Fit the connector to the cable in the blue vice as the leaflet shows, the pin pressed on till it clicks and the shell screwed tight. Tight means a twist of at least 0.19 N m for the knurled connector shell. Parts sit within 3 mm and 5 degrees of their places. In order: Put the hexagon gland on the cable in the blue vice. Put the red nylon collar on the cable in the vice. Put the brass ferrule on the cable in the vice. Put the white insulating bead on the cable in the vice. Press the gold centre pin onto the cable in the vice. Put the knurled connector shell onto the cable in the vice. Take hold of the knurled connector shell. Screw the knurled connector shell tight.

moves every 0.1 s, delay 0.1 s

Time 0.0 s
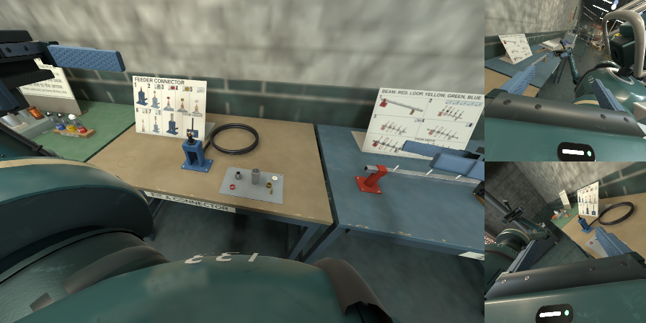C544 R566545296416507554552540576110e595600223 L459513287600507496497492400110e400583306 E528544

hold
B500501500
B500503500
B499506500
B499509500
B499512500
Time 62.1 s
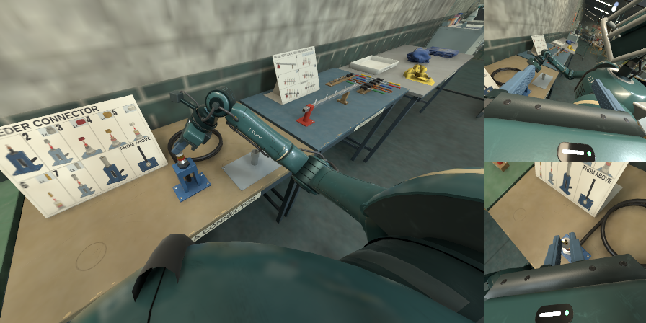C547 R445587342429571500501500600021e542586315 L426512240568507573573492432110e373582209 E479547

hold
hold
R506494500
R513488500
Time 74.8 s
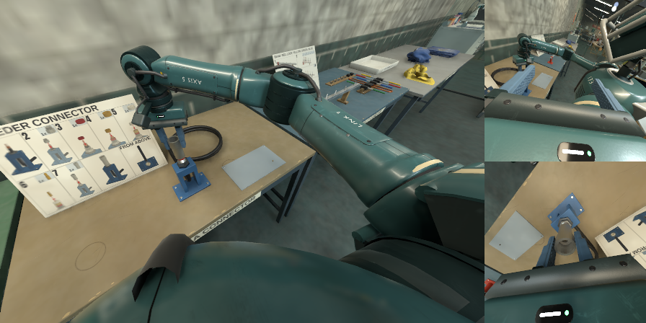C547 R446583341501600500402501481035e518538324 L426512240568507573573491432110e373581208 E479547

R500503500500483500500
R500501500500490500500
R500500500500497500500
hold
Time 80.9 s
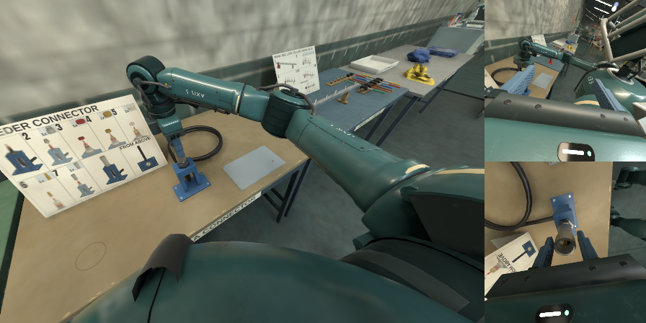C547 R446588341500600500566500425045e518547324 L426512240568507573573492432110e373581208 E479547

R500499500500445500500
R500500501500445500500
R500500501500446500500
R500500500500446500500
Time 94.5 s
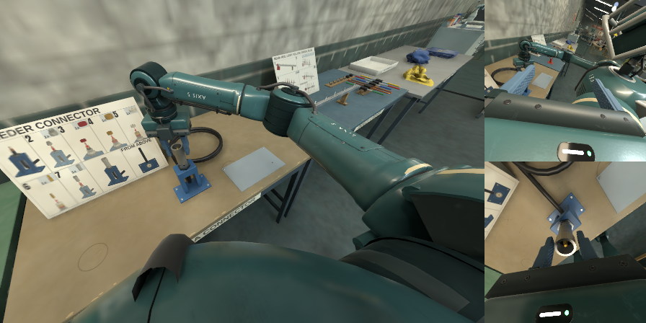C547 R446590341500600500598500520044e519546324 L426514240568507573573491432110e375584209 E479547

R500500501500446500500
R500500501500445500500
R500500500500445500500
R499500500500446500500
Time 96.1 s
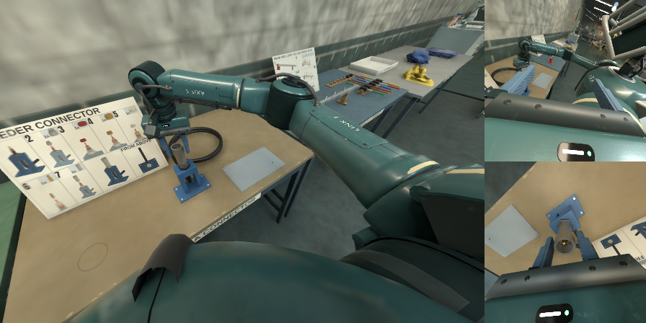C547 R446589341500600500408500462044e519541325 L426514240568507573573492432110e374583209 E479546

R500499500500489500500
hold
R500500500500500500460
hold
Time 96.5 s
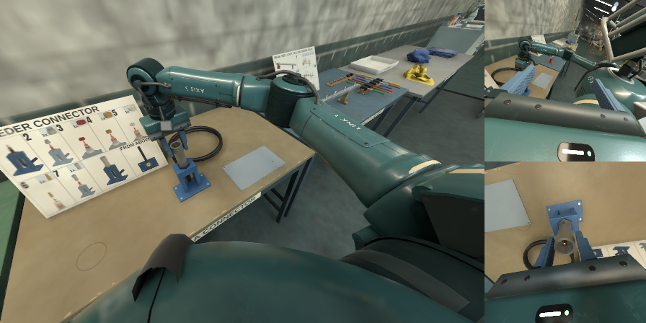C547 R446589341500600500422500437040e519541325 L426513240568507573573492432110e374582209 E479547

R500500500
hold
R500500500500504500500
R500500500500524500500
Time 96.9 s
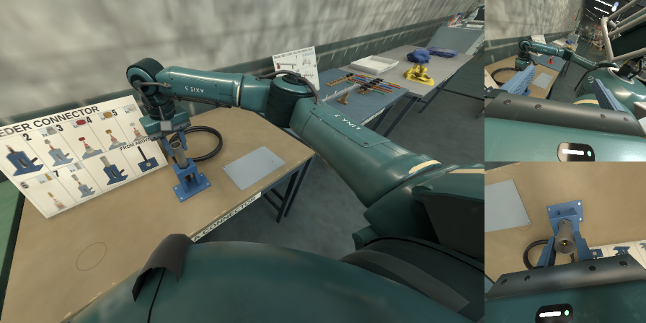C547 R446589341500600501422501437034e519541325 L426513240568507573573492432110e374582209 E479547

R500500500500544500500
R500500500500553500500
R500500500500554500500
R500500500500554500500
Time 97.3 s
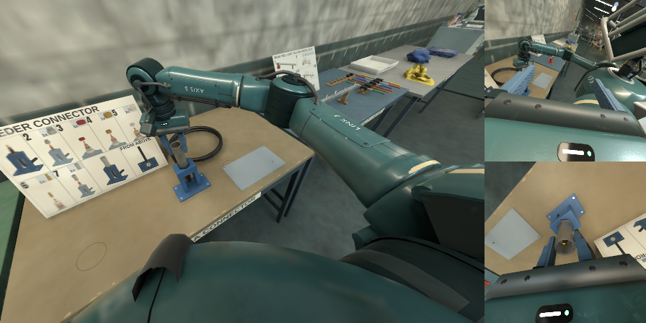C547 R446589341501600500401501488034e519541324 L426513240568507573573491432110e374582209 E479547

R500500500500555500500
R500501500500555500500e500506500 Le501500500
R500501500500555500500
R500501500500555501500
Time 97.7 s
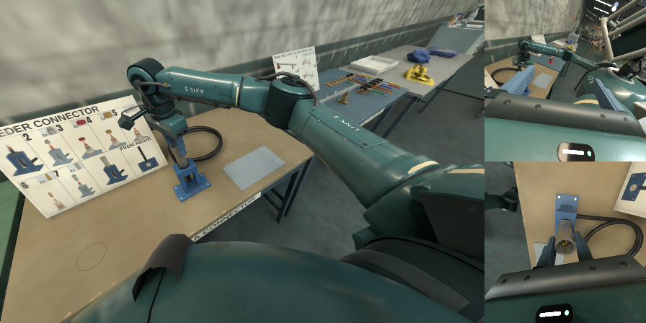C547 R446589341501600499424501565034e518542324 L426513240568507573573491432110e374582209 E479547

R500501500500554501500
R500501500500554500500
R500501501500555500500
R500501501500555500500
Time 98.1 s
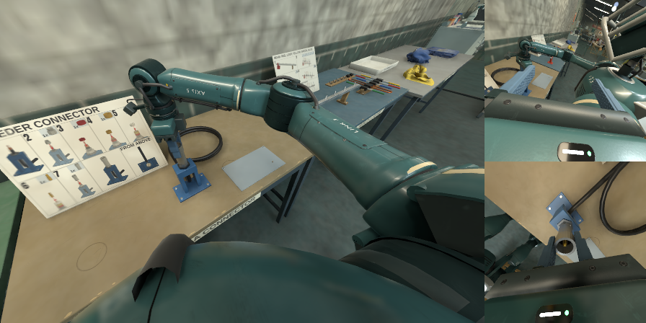C547 R446589341500600499497501600034e519543325 L426513240568507573573492432110e374583209 E479547

R500501501500555500500
R500501500501555500500
R500501500501555500500
R500501501500554500500e500507499
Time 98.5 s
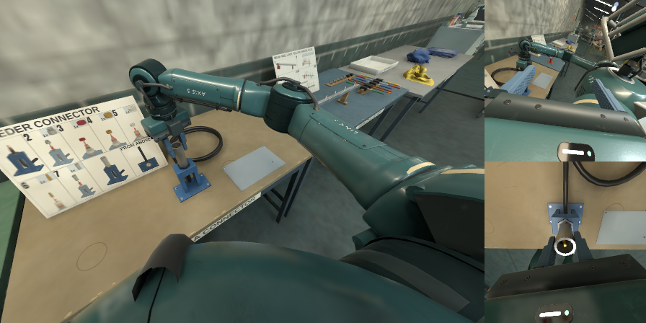C547 R446589341500600500573501569034e519544325 L426513240568507573573492432110e374583209 E479547

R500501501500554500500
R500501500500555500500
R500501500500555500500
R500501500500555500500
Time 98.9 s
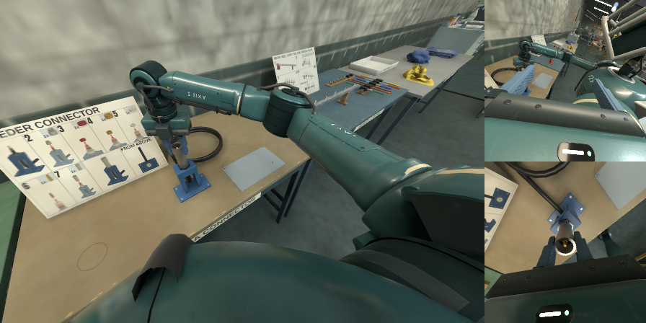C547 R446590341499600500600501493034e519547324 L426514240568507573573491432110e374583209 E479547

R500501500500555500500
R500501500500554500500
R500501500500550500500
R500501500500532500500
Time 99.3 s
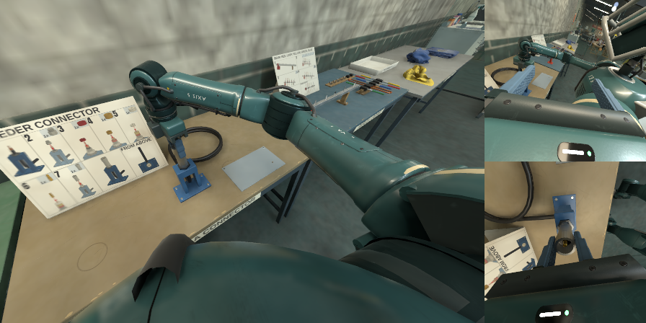C547 R446590341500600500562501421034e519548324 L426514240568507573573491432110e374583209 E479547

hold
hold
hold
R500501500500500500510
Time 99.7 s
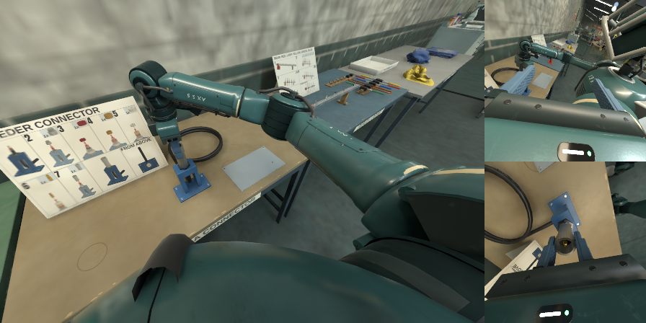C547 R446590341500600500537500407034e518549324 L426514240568507573573491432110e374583209 E479547

hold
hold
hold
R500499500500487500500
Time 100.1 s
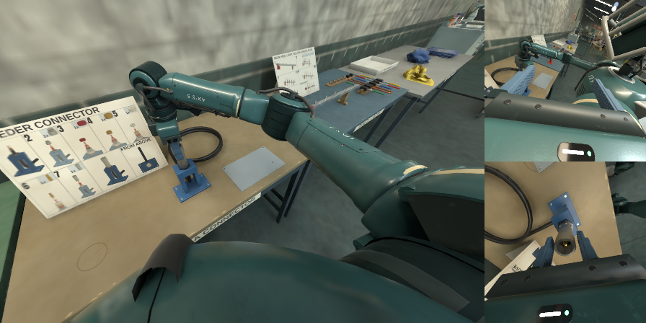C547 R446590341500600500537500407044e518549324 L426514240568507573573491432110e374583209 E479547

R500500500500465500500
R500500500500451500500
R500499500500446500500
R500499501500445500500
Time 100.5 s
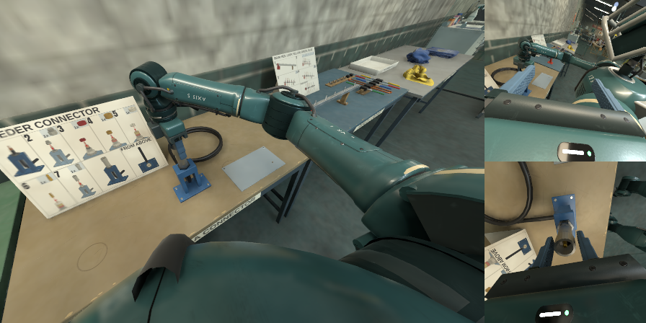C547 R447590341500600500574500432044e519548324 L426514240568507573573491432110e374583209 E479547

R500500501500446500500
R500500500500446500500
R500500500500445500500
R500500500500445500500
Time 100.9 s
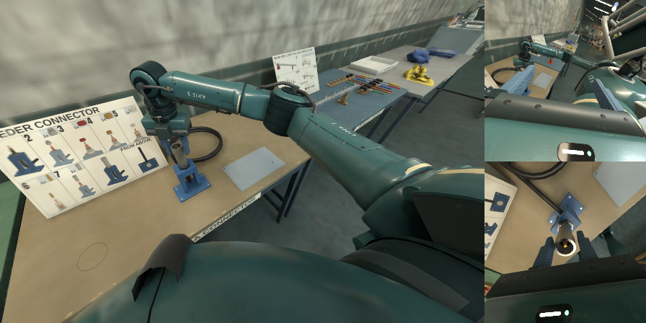C547 R446590341500600500600500509044e519546324 L426514240568507573573491432110e374583209 E479547

R500500500500446500500
R500500501500446500500
R500500501500445500500
R500500500500445500500
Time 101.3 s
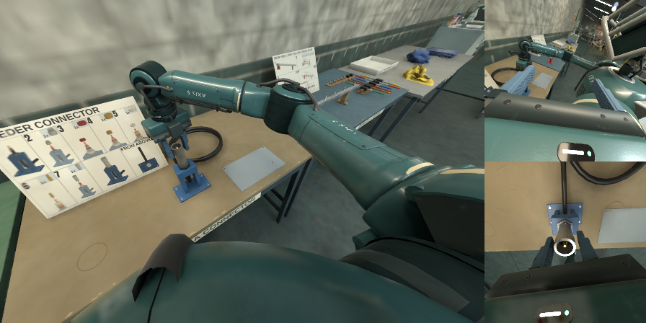C547 R446590341500600500560500580044e519544325 L426514240568507573573491432110e374583209 E479547

R500500500500446500500
R500500500500446500500
R500500500500445500500
R500499500500445500500
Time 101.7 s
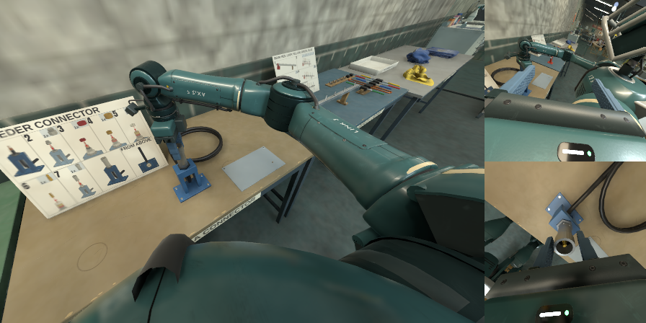C547 R446590341500600500481500598044e519543325 L426514240568507573573491432110e374583209 E479547

R499499500500446500500
R499500500500446499500
R500501500500445499500e500503499
R500500499499445500500
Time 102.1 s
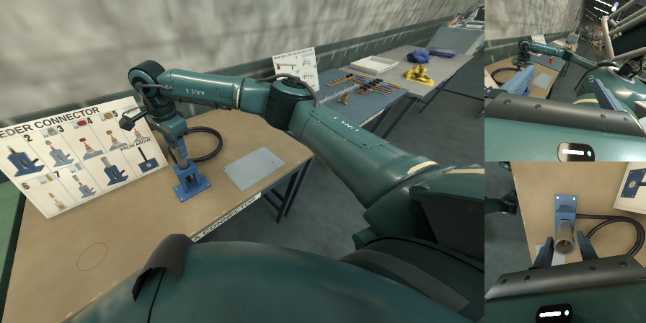C547 R446590341501600500415500552044e519542324 L426514240568507573573491432110e374583209 E479547

R500500499499446500500
R500499500500446500496
R500500500500445500500
R500500500500458500500
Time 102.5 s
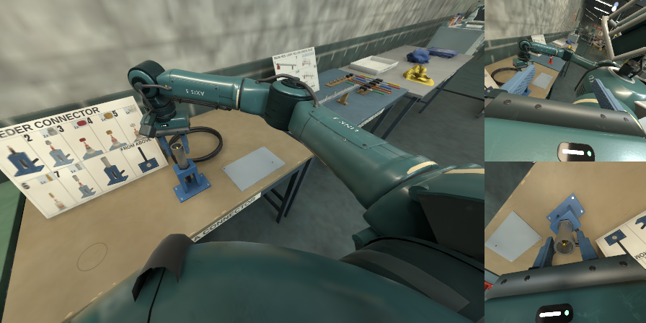C547 R446590341500600500404500472042e519542324 L426514240568507573573491432110e374583209 E479547

R500500500500480500500
hold
hold
R501500500500501500460
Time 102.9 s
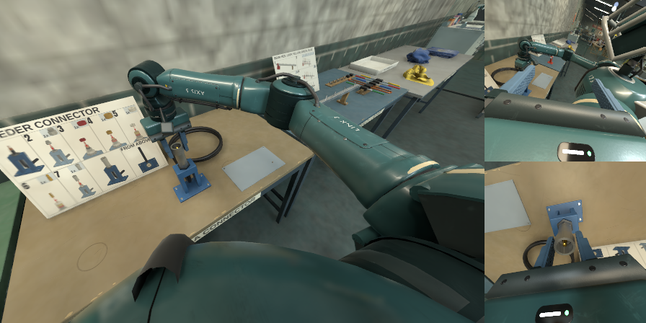C547 R446590341500600500422500437040e519542325 L426514240568507573573491432110e374583209 E479547

hold
R500500500500500500500
hold
R500500500500511500500
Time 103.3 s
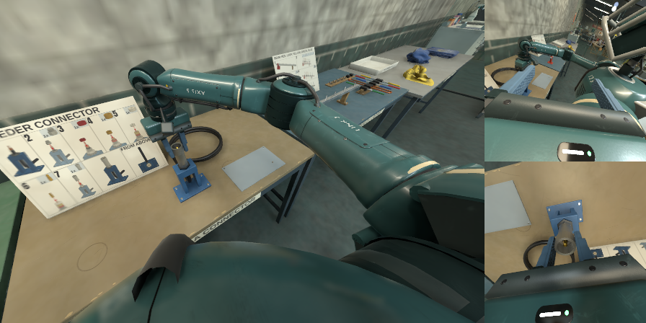C547 R446590341500600500422500438035e519542325 L426514240568507573573491432110e374583209 E479547

R500501500500532500500
R500501500500546500500
R500501501500549500500
R500501501500550500500
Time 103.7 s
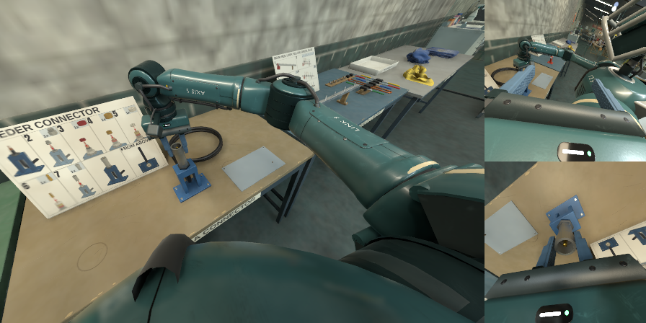C547 R446590341500600500403500474035e519542325 L426514240568507573573492432110e374583209 E479547

R500501501500550500500
R500501501501550500500
R500501501501550500500
R500501501500550500500
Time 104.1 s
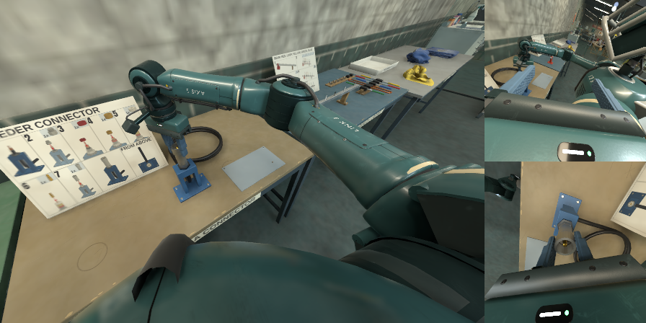C547 R446590341500600500412501548035e519542325 L426514240568507573573492432110e374583209 E479547

R500501501500550500500
R500501501501550500500
R500501501501550500500e500504500
R500501501500550500500
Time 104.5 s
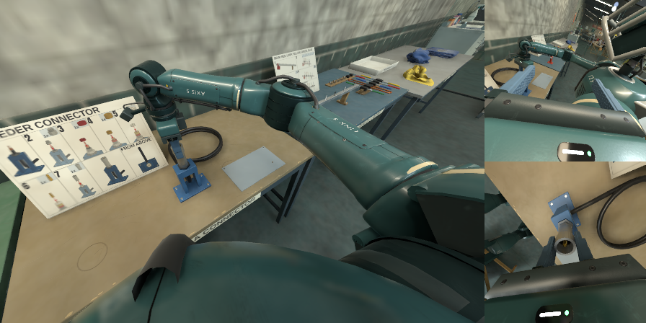C547 R446590341500600499470501595035e519543325 L426514240568507573573492432110e374583209 E479547

R500501501500550500500
R500501501501550500500
R500501501501550500500
R500501501500551500500
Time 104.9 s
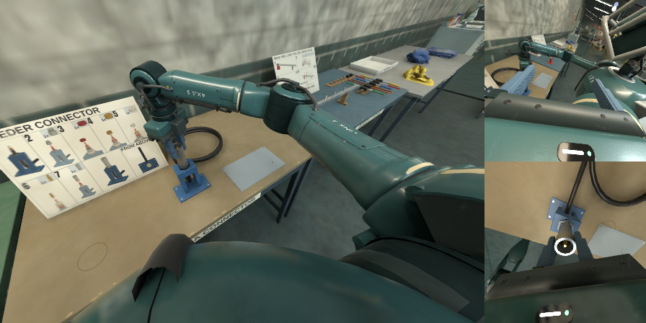C547 R446590341500600499544501590035e519544325 L426514240568507573573492432110e374583209 E479547

R500501501500551500500
R500501500501550500500
R500501500501550500500e499505500
R500501501500550500500
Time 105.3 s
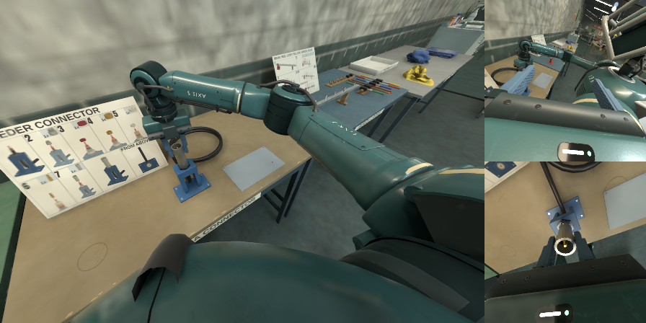C547 R446590341499600500594501534035e519545325 L426514240568507573573491432110e374583209 E479547

R500501500500550500500
R500501500501550500500
R500501500500550500500
R500501500500543500500
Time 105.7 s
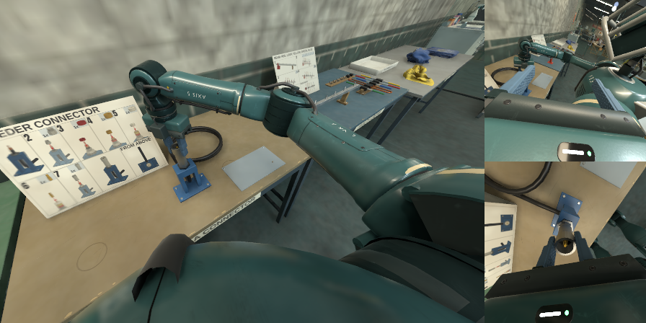C547 R446590341499600500591501459035e519546324 L426513240568507573573492432110e374583209 E479547

R500501500500530500500
R500501500500521500500
R500501500500519500500
R500501500500519500500
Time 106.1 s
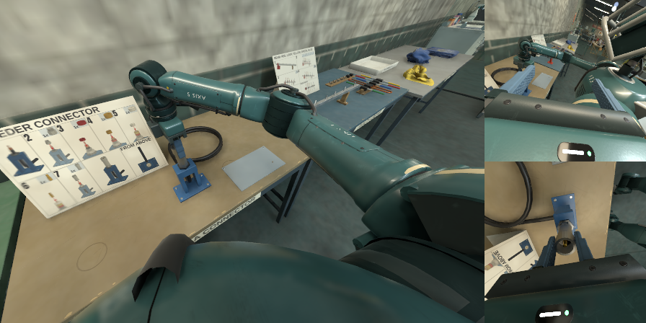C547 R446590341500600500561500421035e519547324 L426513240568507573573492432110e374583209 E479547

R500501500500519500500
R500501500500515500500
R500501500500508500500
hold
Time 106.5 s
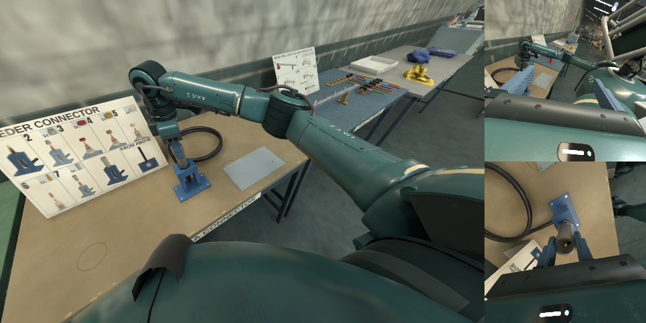C547 R447590341500600500539500408034e519548324 L426513240568507573573492432110e374583209 E479547

hold
R500501500500507500500
R500501500500514500500
R500501500501511500500
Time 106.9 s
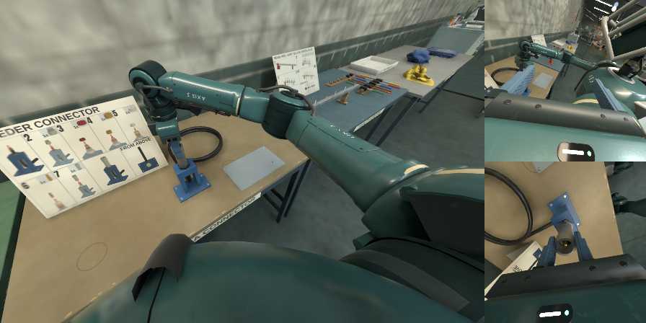C547 R447590341500600500533500406034e518548324 L426513240568507573573492432110e374583209 E479547

hold
hold
R500501500500501501518
hold
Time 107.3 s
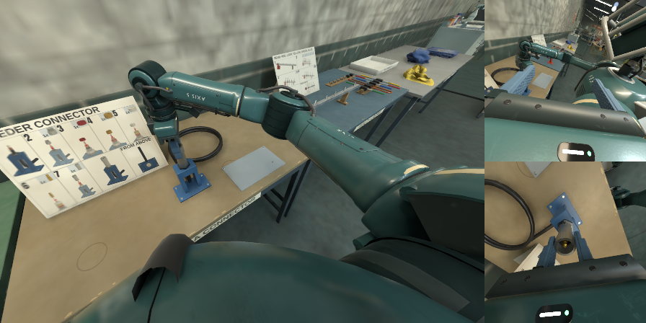C547 R447590341500600501525501403034e518548324 L426513240568507573573491432110e374583209 E479547

R499500500500501500500
hold
R500498500
R500493500500495500500
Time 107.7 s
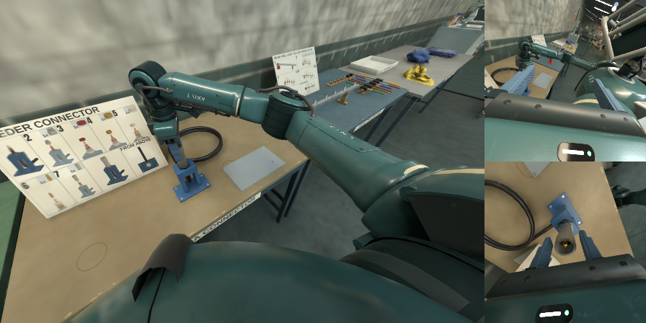C547 R446590341500600500524500403052e518548324 L426513240568507573573491432110e374583209 E479547

R500486500500489500500
R500481500500485500500
R500479500500483500500
R500477499500483500500
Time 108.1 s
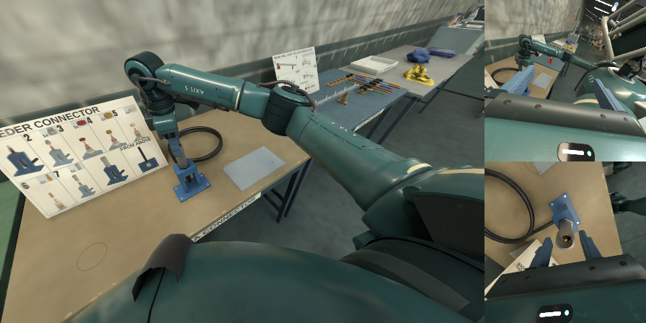C547 R447585341500600501538501407052e518545324 L426513240568507573573492432110e374583209 E479547

R502476498500484500500e503483500
R508481493503485502500e516480506
R516488488505485504500e528486510
R521493483505485504500e534495510
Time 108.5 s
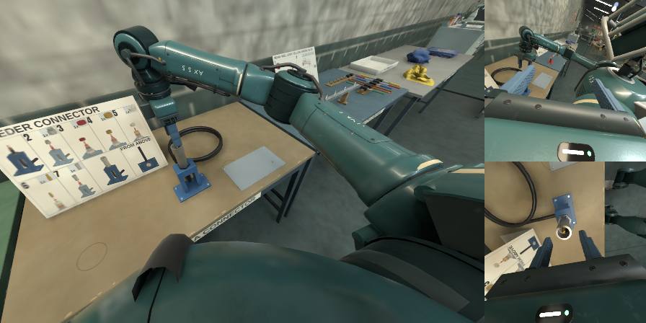C547 R448575340498600502559503420052e521538325 L426514240568507573573491432110e374583209 E479547

R523497481505485504500
R523499480505485504500
R522499480505485504500
R519498483505487504500
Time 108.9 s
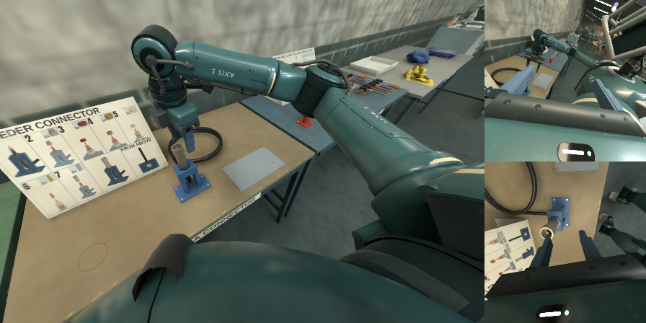C547 R458574332490599510576514436052e536538329 L426514240568507573573491432110e375584209 E479547

R515499487504490503500
R508500492
R503500497500499500500
R500500500
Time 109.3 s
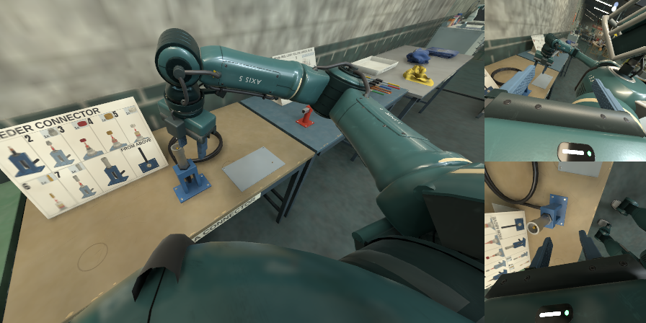C547 R464573326484598515584521449052e544539330 L426514240568507573573492432110e375584209 E479547

hold
hold
hold
hold
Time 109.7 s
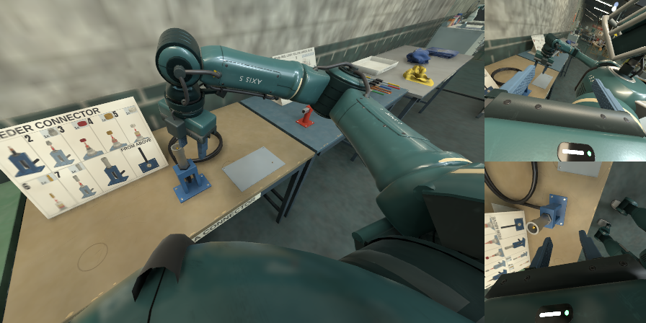C547 R464573326484598514584521449052e544539330 L426514240568507573573491432110e375584209 E479547

hold
hold
hold
hold
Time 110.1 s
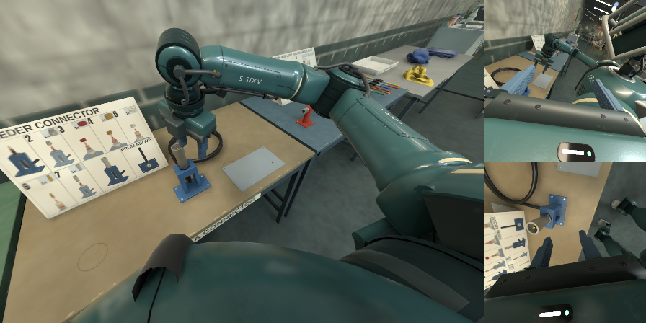C547 R464573326484598514584521449052e544539330 L426514240568507573573491432110e375584209 E479547

hold
hold
hold
hold
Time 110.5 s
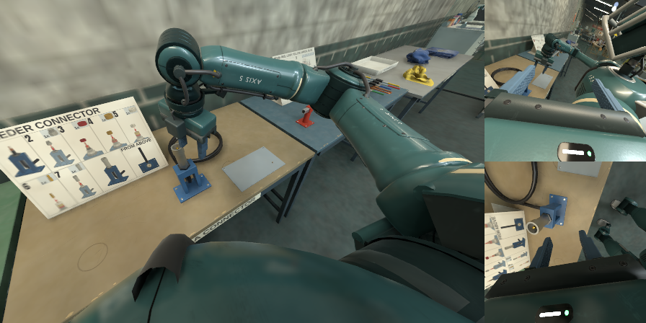C547 R464573326484598514584521449052e544539330 L426514240568507573573491432110e375584209 E479547

done
